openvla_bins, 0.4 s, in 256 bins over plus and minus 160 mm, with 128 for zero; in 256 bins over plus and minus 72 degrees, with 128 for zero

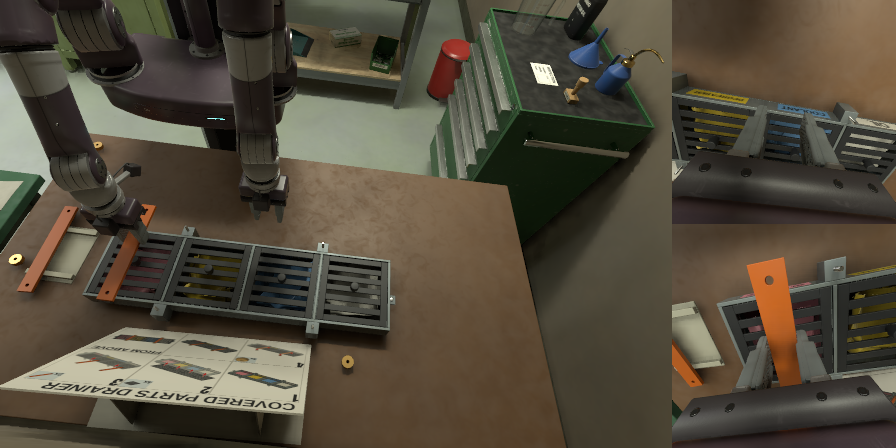R -455 26 764, -9 53 85, 99 13 3, 32. L -157 -23 793, -8 53 85, 99 12 2, 42. Base. Camera 812, 8 -53 -85

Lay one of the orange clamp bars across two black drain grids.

154 137 134 128 128 128 60 128 128 128 128 128 128 114 128 128 128
